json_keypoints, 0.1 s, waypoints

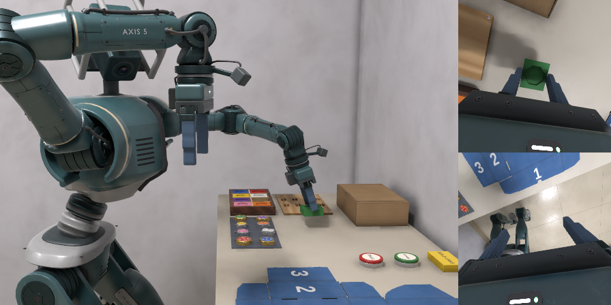R 306 -327 1114, 0 0 -100, 0 -100 0, 110. L 540 224 873, 31 7 -95, 23 -97 0, 49. Base. Camera 463 -1136 1246, -12 98 -16, 99 12 -1
{"right": {"points": [306.2, -326.5, 1233.7, 306.2, -261.5, 1113.7, 306.3, -391.5, 1113.6]}, "left": {"points": [502.7, 215.9, 986.9, 547.4, 190.5, 873.0, 531.7, 258.1, 872.9]}, "base": [0.0, 0.0, 0.000]}

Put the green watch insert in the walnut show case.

{"right": {"points": [306.1, -326.4, 1233.6, 306.1, -261.4, 1113.5, 306.3, -391.4, 1113.6]}, "left": {"points": [467.7, 262.8, 987.2, 510.5, 238.8, 873.0, 497.0, 301.9, 872.9]}}
